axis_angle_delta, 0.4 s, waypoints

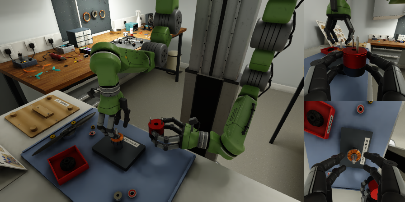R 469 -152 122, 0 0 -100, -98 -18 0, 45, tips 19 -30 146, 18 30 146, -18 31 146, -18 -30 146. L 368 -42 90, 29 -96 0, -96 -29 0, 50, tips 19 33 146, 18 -33 145, -18 -33 145, -18 34 146. Base. Camera 784 212 549, -69 -46 -56, -56 83 0

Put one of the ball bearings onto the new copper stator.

right position: 0.0 -1.1 2.5; rotation: 0.01 0.28 -0.96 0.5; gripper: 4.6; thumb: 0.0 0.0 0.0; index: 0.0 0.0 0.1; middle: 0.0 0.0 0.1; ring: 0.0 0.0 0.0
left position: 0.0 0.0 0.0; gripper: 3.5; thumb: 0.0 -4.1 -1.8; index: -0.1 5.5 -3.1; middle: -0.1 5.4 -3.0; ring: -0.1 -5.6 -3.1
base: 0.0 0.0 0.0
